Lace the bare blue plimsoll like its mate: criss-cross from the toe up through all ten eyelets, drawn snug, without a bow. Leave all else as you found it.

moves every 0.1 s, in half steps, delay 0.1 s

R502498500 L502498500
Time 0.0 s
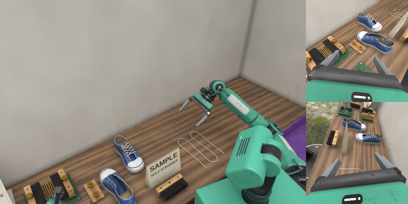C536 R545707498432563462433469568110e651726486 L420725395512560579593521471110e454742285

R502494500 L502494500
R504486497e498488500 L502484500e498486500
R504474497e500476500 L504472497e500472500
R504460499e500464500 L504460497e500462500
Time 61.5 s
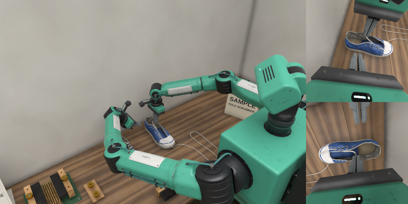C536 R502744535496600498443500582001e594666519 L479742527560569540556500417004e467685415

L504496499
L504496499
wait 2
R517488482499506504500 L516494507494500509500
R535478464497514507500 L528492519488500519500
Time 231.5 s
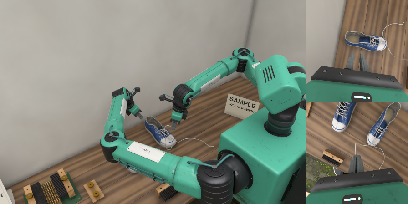C536 R524710479482598505526500596001e612639527 L480724524540587528557500418018e465671416

R537562511497534495500 L462456453510500488500
R552548514497536496500 L475470468507500492500
R556544515497536496500 L491486486
R552542516497536496500 L499494496500500498503
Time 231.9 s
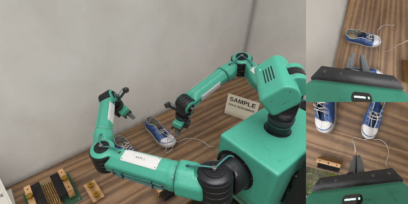C536 R532724482487599507550500586001e613646529 L471717515547582533557501418018e458670404

R546542517497536495500
R542542516497536495500e520520510
R537542511497536496500e518520508
R536542505495536497500
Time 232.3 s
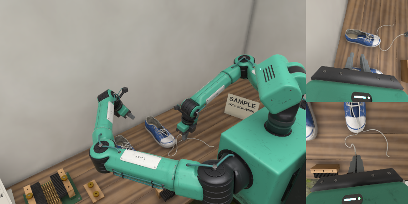C536 R542733485493599507572500569001e618651531 L471716515548582533557500418021e458670403

R529542494495536497500
R523542481495536497500 L502498500
R518542468496536499500
R514540458496536499500
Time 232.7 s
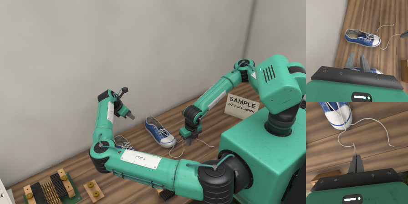C536 R547743483497600505589500547001e620657532 L471717515548582533557500418021e458670403

R508536458496536499500
R502534463496536499500
R496528472496536499500e482530492
R492524479494536499500e484526491
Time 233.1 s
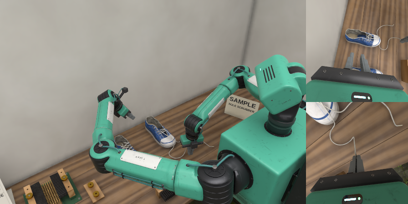C536 R548751475499600503598500521001e616665531 L471717515548582533557500418021e458670403

R486520482494536501500e489522494
R485516487494536501500e491524494
R483514489494536501500
R481514490494536501500
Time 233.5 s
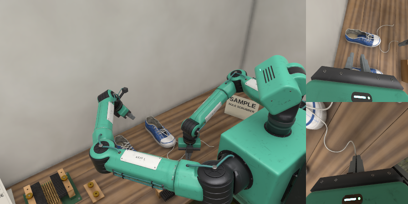C536 R545755471500600498600500493001e613670529 L471717515548582533557500418021e458670403

R483516489496538501500
R483516489496536501500
R481520486495534503500
R480524482495532503500
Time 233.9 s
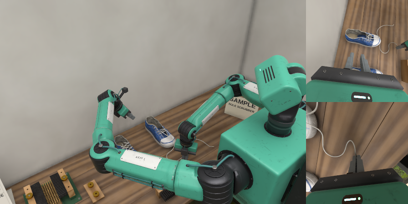C536 R540759469498600495594500466001e611676527 L471717515548582533557500418021e458670403

R484526481498520500500
R490524480
R495516485
R501504494500500502514
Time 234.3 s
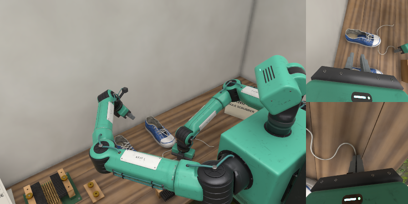C536 R537765465497600494589499454001e608682524 L471717515548582533557500418021e458670403

R502498500
hold
hold
hold
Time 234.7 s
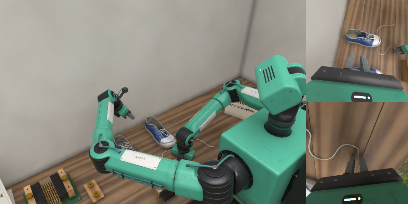C536 R537765465497600494589500454015e608683524 L471717515548582533557500418021e458670403

hold
hold
hold
R504498501
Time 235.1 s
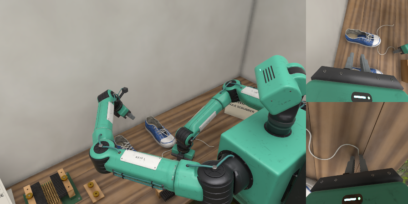C536 R537765465497600494589500454015e608683524 L471717515548582533557500418021e458670403

hold
R504498499
hold
hold
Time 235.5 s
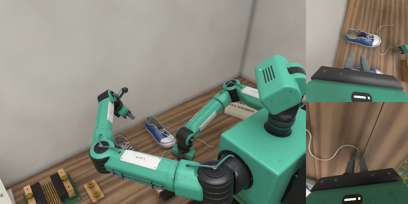C536 R537765465497600494589500454015e608683524 L471717515548582533557500418021e458670403

hold
hold
hold
hold
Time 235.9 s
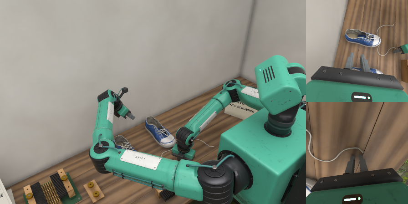C536 R537765465497600494589500454015e608683524 L471717515548582533557500418021e458670403

hold
hold
hold
hold
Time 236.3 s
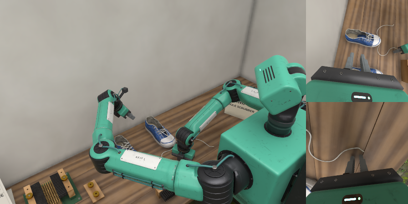C536 R537765465497600494589500454015e608683524 L471717515548582533557500418021e458670403

hold
hold
R502474500500500500503 L512498479498492500500
R504448501500498500506e502470508 L522498457498482500503
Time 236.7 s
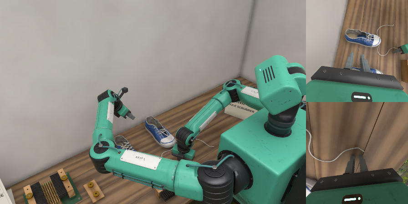C536 R537765465497600494589500454015e608683524 L472717514547582533558500418021e458670403

R509438504504490501500e500452510 L529496435498472502500
R514444509510480500500e500450510 L535496423498466502500
R520460516512472500500e504464507 L539498420498464500500
R523476520514468499500e506472507 L537500421498466500503
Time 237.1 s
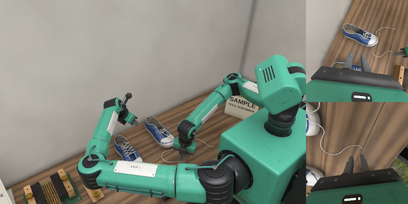C536 R539752466497600498593502464021e608673526 L478716500538583542574500433024e452668386

R521486522515466501500e506470507 L539500420496466501500
R521488520516466501500e503476504 L538498419496464501500
R522488518516466501500e505474505 L538498419496464501500
R523488520516466501500 L536498419496466501503
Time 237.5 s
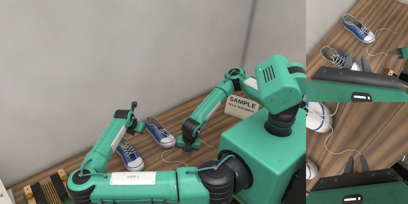C536 R543749471496600509599505490021e609667528 L485716482525584549589500455027e449665367

R521488520515468501500 L529498435498472500500
R521488520515468501500 L523500452498478500500
R521490520515466501500 L514500477498488500500
R521488520516466501500 L507498492
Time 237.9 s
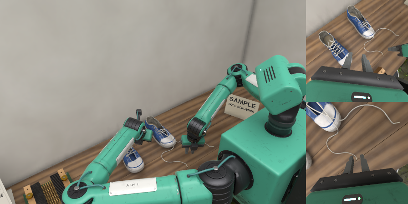C536 R547747475491598518599506516021e611661529 L491716469515584552596500473030e449663354

R520488518515468501500
R520490516515466501503e513472505
R518490517513466503500e520472508
R518490519513468505504e524480507
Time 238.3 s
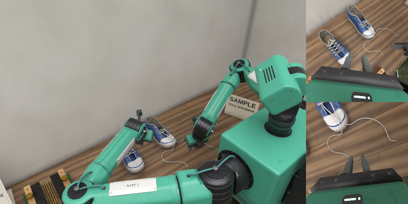C536 R551745480484595526591504541024e614656530 L491716469514585551596500474030e449663353

R520492518514466507500e531482510
R520494516512466508504e535482511
R518492517510466510500
R518494517510466510506
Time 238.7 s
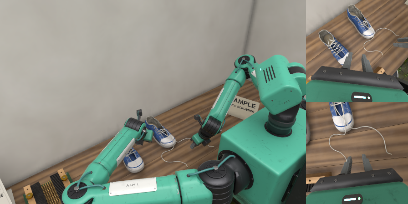C536 R555743484472591529577504564033e621651532 L491716469514585551596500474030e449663354

R517494515508468511500
R517496515507468513505
R517498515507466513500e579520514
R519498514507466513506e595538513
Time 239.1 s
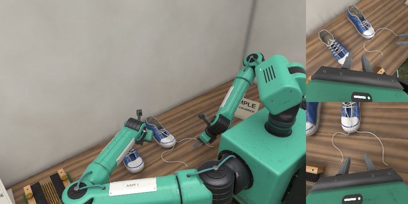C536 R558743487457587525558505581044e633650535 L491716469514585551596500474030e449663353

R519496514507468515500e602548507
R517496513507468515506
R519498512507466513500e605548493
R519498512507466513506e610550487
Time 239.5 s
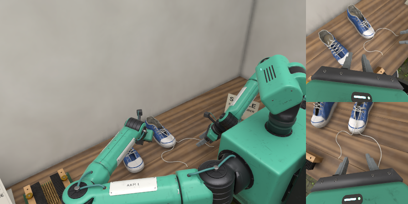C536 R562742490443580516535506594056e653657537 L491716469514585551596500474030e449663353

R524502516507466513500e607538482
R524506517507466513505e597528478 L502498500
R531516522507468513500e594526472
R538528527507470513500e590522469
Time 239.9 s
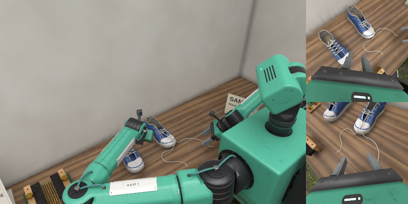C536 R566743493432574504509503600067e676667533 L491716469514585551596500474030e449663354

R548548535506480509500e581530465
R553564540503490505500e570534465
R546562533500496502500e549532471
R532544524500498500500e527520482
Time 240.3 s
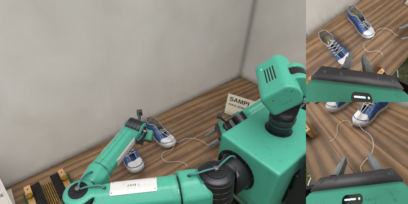C536 R577755501428569497496500600067e694673525 L491716469514585551596500474030e449663354

R517522513e511510492
hold
hold
hold
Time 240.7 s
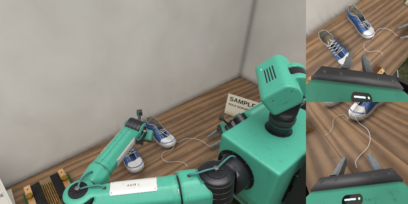C536 R580759504428569497496500600067e699676522 L491717469514585551596500474030e449664354

hold
hold
R500498498
R497498496 L500500498
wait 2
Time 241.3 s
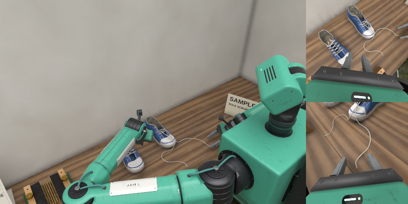C536 R579759504428569497496500600067e698676523 L491717469514585551596500474030e449664354

hold
R505504495500500500482
R511510494500500500462
R513510493e512514489
R513510493500500500472e514516489
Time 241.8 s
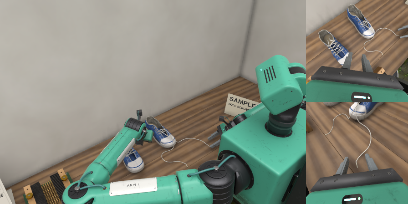C536 R580760503428570497496500600041e699677522 L491717469514585551596500474030e449664354

R512512491e510516490
R511514492
R505514497
R502514498
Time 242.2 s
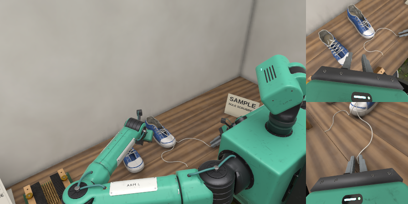C536 R582763502428570497496501600013e702680520 L491717469514585551596500474030e449663354

hold
R502506498
R502506498500500500487
hold
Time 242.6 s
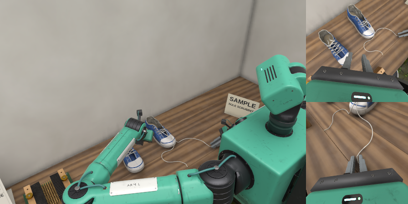C536 R582764502428569497496500600013e702681519 L491717469514585551596500474030e449663354

R501506504502502498500
hold
hold
hold
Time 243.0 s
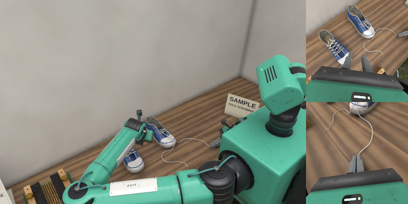C536 R582764501428569497496501600001e702681519 L491717469514585551596500474030e449663354

R500484502e505500497
R496458501e511492496
R482428492500494502500 L502498498
R469410486499488504500
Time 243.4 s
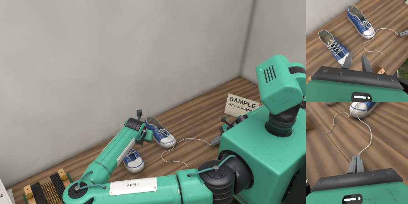C536 R582758502428570497496500600001e704680518 L491717469514585551596500474030e449664354

R457406482499486504500
R453406481499486504500
R451404482499484504500e463456528
R453406481499484504500e461450529
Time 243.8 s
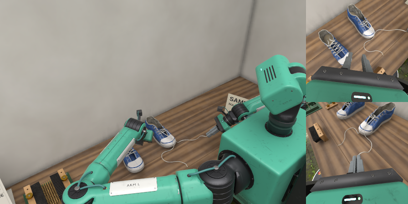C536 R572738498427567489485501599001e700672522 L491717469514585551596500474030e449663354

R453408481499486504500e458456525
R451408482497486505500e456458523 L502494498500502500500
R449410480497484505500 L502476498505508497500
R445414479499484504500 L501452496509514494500
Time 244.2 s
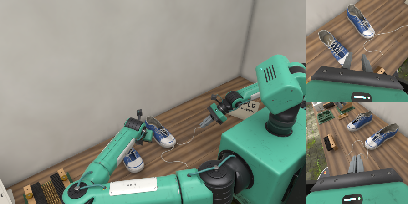C536 R562718495427565479474502597001e691662528 L491716469515584551596499472030e449663354

R440418476499486504500 L501432494512522491500
R437420474499486506500 L503420493516526490500
R433424473497484507500e428470519 L503418495516528488500
R429428474497484505500 L505420497516528488503
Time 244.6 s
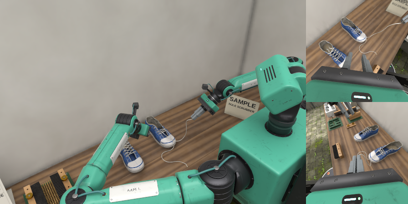C536 R548700490428562470463501593001e678655533 L491701468530577556590497456030e450661347

R425434473499486504500 L508422498516528488500
R422438471499486506500 L515428501516528488503
R420440470499486506500 L521434504518528488500
R420444470499486504500 L526440507518528488505
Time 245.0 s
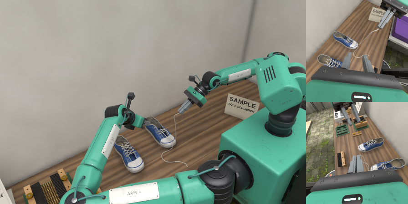C536 R531686484430559461452501588001e660650536 L492685468548567556578496438036e450661346

R420446470499486504500 L531444512516528488500
R424450471497488505500e415494493 L531452514516528490504e497504533
R442458477497490505500 L533456513516526490500
R460468484499492504500 L531462510512522491500
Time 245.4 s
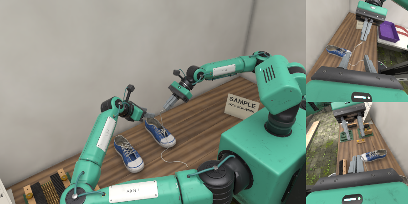C536 R513675478433557453443501582001e640648536 L498674471565556552563499422045e450662351

R482484492 L520478506507512494500
hold
R504496499
hold
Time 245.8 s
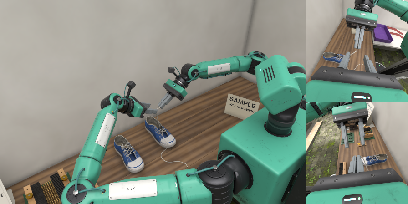C536 R509672477433556451441500581001e633648535 L501670472571551549557500418045e449663355

hold
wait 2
L504498501
R506500501 L506498501
hold
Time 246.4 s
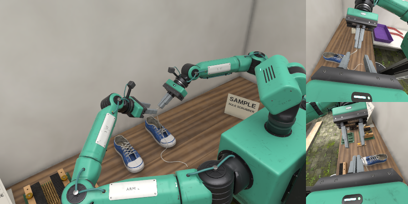C536 R509672477433556451441500581001e633648535 L501670472571551549557500418045e449663355

L504498501
hold
hold
hold
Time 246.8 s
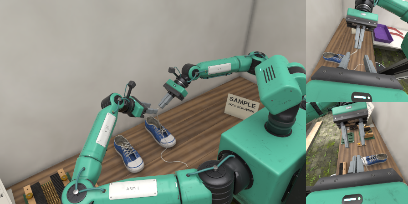C536 R509672477433556451441500581001e633648535 L502670472571551549557500418045e449663355

L511504504500500500496
L519510510500500500492
R504498499 L524514516
L526516517
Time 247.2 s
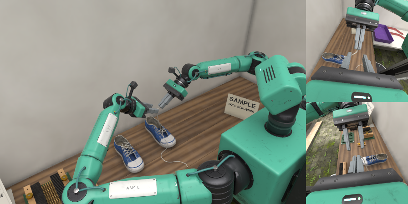C536 R509672477433556451441500581001e633648535 L504672474571551549557500418037e449663356

L524514516
L521512512
L513506505
L507500503500500502497
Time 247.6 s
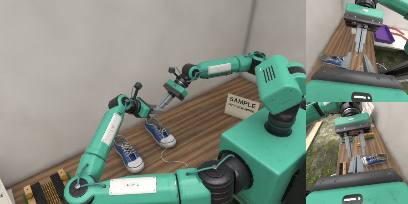C536 R509672477433556451441500581001e634648535 L508675477571551549557500418037e449665360

hold
L502498500500500500465
hold
hold
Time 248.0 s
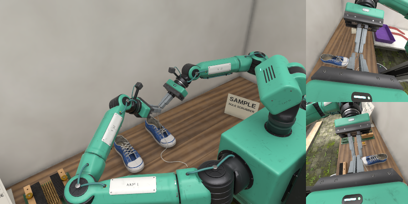C536 R509672477433556451441500581001e634648535 L508675477571551549557500418003e449665361

hold
hold
hold
hold
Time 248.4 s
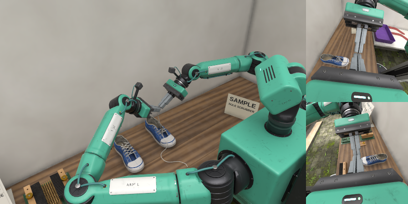C536 R509672477433556451441500581001e634648535 L508675477571551549557500418001e449665361

R506498501500500500513
R511498504500500500520
R516496509
R521496512
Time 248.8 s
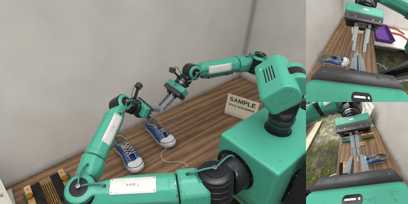C536 R510672478433556451441500581021e634648535 L508675477571551549557500418001e449665361

R516498507
R509498502
hold
hold
